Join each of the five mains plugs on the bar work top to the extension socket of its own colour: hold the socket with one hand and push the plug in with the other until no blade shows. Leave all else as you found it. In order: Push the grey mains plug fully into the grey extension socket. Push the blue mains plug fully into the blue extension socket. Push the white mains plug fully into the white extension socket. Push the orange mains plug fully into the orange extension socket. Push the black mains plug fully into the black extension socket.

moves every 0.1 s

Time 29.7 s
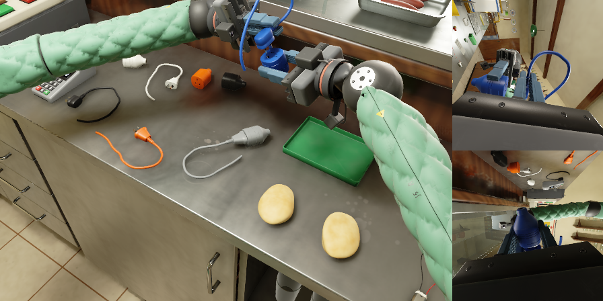C546 R522609415435526572433526430041e575617252 L525592417566471430461408501008e370620412

L500503500
L500503500
L500502499
L500502499
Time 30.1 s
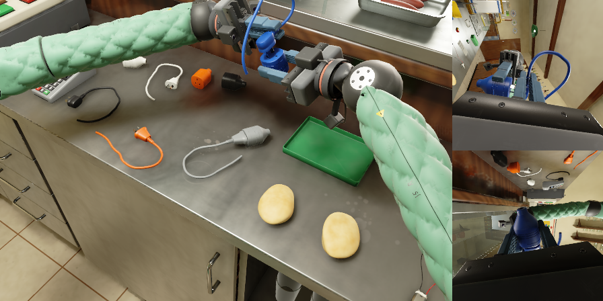C546 R522609415435526572433526430041e575617252 L526594417566472430461408500008e371621411

L500502499
L500503499
L500502499
hold
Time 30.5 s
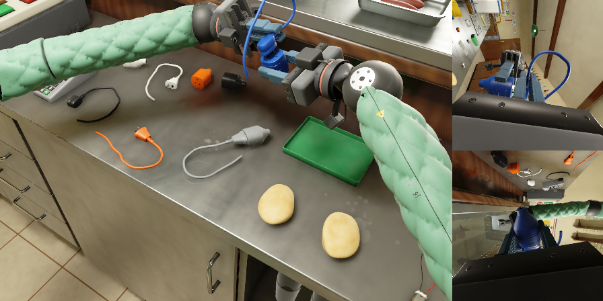C546 R522610415435526572433526430041e575617252 L527595417566472430461408500008e371621411

hold
L500503499
L501506499501499499500
L501508499502499498500
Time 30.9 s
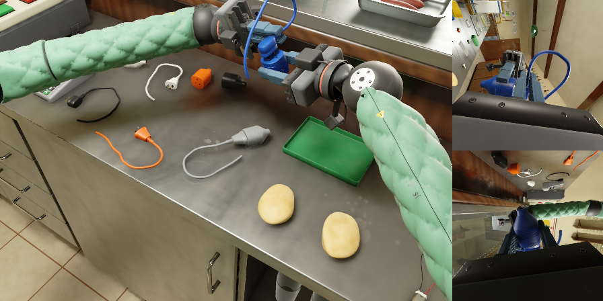C546 R523610415435527572433526430041e575617252 L527597417566472431460408500008e372622411

L501508498503498497500
L501508498504498497500
L501509498504498497500
L502511498504499497500
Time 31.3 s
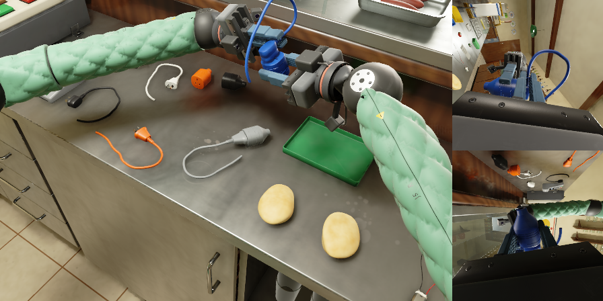C546 R523611415436527571433526430041e575617251 L528598417566471431456410497008e372624410

L502512498504499498500
hold
L501508498
L499503498502499501500
